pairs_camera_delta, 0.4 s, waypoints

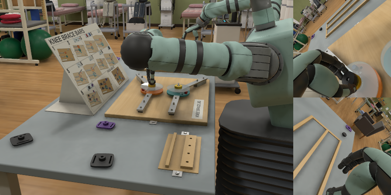R 237 -290 1555, 1 93 37, -91 -14 39, 42, tips 13 12 105, 18 67 105, 3 67 105. L 18 -71 1143, 1 93 37, 11 37 -92, 21, tips 16 -22 105, 20 -58 106, 5 -55 105. Base. Camera 432, -1 -93 -37

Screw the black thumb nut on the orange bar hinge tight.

R: position x=+1 y=+0 z=+0 grip=+1 thumb thumb_x=+0 thumb_y=+0 thumb_z=+0 index index_x=+0 index_y=-1 index_z=+0 middle middle_x=+0 middle_y=+0 middle_z=+0 | L: position x=+1 y=+0 z=+0 rotation rx=+0.1 ry=+23.3 rz=+9.3 grip=-15 thumb thumb_x=-5 thumb_y=-22 thumb_z=-8 index index_x=-1 index_y=+15 index_z=-4 middle middle_x=+0 middle_y=+7 middle_z=-3 | base forward=+0 left=+0 turn_left=+0.0
